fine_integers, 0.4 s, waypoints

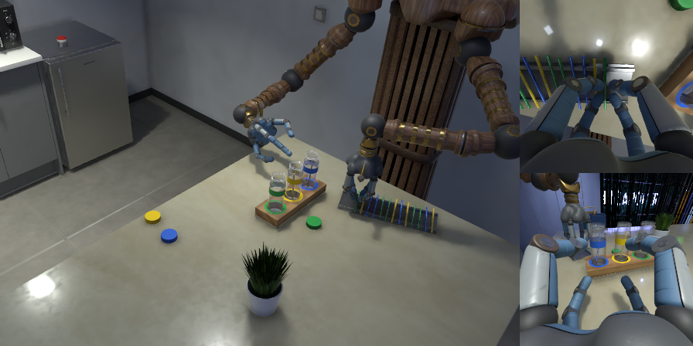R 645 -175 129, 28 96 0, 68 -20 -70, 97, tips 0 -58 179, 59 0 179, 0 58 179, -59 -1 179. L 596 157 57, 1 0 -100, 93 -37 1, 21, tips 0 20 179, 20 0 178, 0 -20 179, -20 0 178. Base. Camera 1910 758 1123, -63 -51 -58, -66 75 6
64456,-17469,12871,-15799,-4077,-8426,9730,0,-5847,17878,5884,-4,17865,31,5843,17905,-5873,-52,17883,59626,15719,5696,25936,17685,132,2054,0,1994,17900,1995,0,17838,-16,-2020,17853,-2001,36,17845,0,0,0

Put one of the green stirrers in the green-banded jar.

64407,-17479,12892,-15799,-4078,-8428,9769,0,-5902,17824,5874,47,17791,44,5914,17909,-5862,-43,17890,59624,15603,3204,25917,17673,-4,2089,0,2019,17912,2031,-1,17855,-17,-2057,17871,-2037,35,17863,-3,2,-3
